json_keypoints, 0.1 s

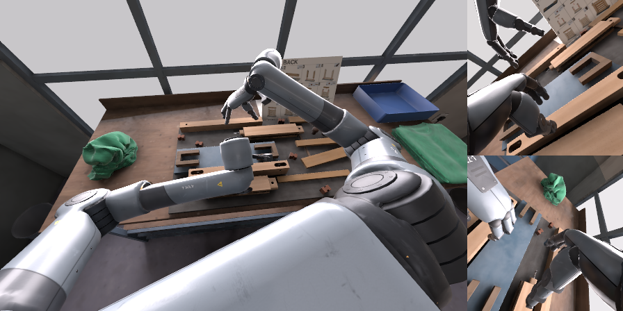R 543 -251 203, 4 -23 -97, 48 86 -18, 96, tips 17 -13 122, 29 106 123, 6 107 125, -18 107 121. L 412 -172 131, 0 1 -100, -95 30 0, 45, tips 16 -16 124, 26 -78 125, 6 -78 124, -15 -78 121. Base. Head -24 55. Camera 116 -30 630, 52 -23 -82, -41 -91 0
{"right": {"points": [538.6, -224.0, 319.6, 515.5, -301.2, 213.4, 571.4, -201.8, 192.3], "thumb": [16.9, -12.8, 121.9], "index": [29.1, 106.0, 123.5], "middle": [5.6, 107.1, 124.6], "ring": [-18.0, 106.9, 121.0]}, "left": {"points": [411.9, -172.6, 250.6, 380.6, -161.8, 130.7, 443.0, -181.2, 130.5], "thumb": [16.3, -16.0, 123.7], "index": [26.4, -78.0, 124.7], "middle": [5.6, -77.8, 124.4], "ring": [-15.4, -78.2, 121.1]}, "base": [0.0, 0.0, 0.000], "head": [-0.418, 0.960]}

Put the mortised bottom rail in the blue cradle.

{"right": {"points": [538.7, -223.6, 319.6, 515.6, -300.8, 213.4, 571.5, -201.4, 192.3], "thumb": [16.8, -12.7, 121.9], "index": [29.1, 105.9, 123.5], "middle": [5.6, 107.0, 124.6], "ring": [-18.0, 106.8, 121.1]}, "left": {"points": [406.8, -185.2, 236.7, 375.8, -174.9, 116.7, 438.3, -194.9, 116.8], "thumb": [16.2, -15.6, 123.7], "index": [26.3, -78.2, 124.7], "middle": [5.6, -77.0, 123.9], "ring": [-15.8, -78.0, 121.1]}}
